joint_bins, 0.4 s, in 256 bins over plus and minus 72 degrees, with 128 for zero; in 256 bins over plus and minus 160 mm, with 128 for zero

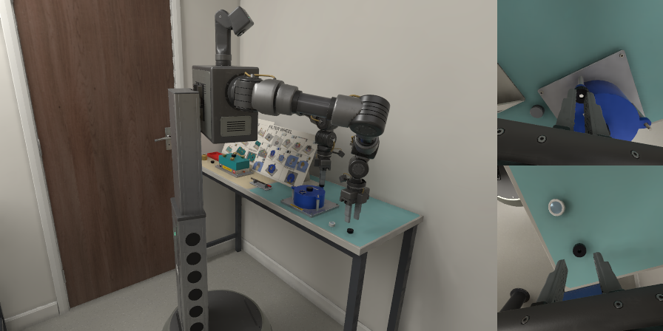R joints 84 46 -122 100 -55 -10 -139, 457 -359 67, -1 0 -100, 98 21 0, 39. L joints 78 -12 -104 60 -74 -4 -39, 511 -52 101, 0 0 -100, -38 -93 0, 13. Torso joints 908. Base. Camera -314 -1297 639, 33 89 -30, 94 -34 1

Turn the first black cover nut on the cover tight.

128 128 128 127 128 129 127 91 126 126 126 123 130 129 125 31 128 128 128 128
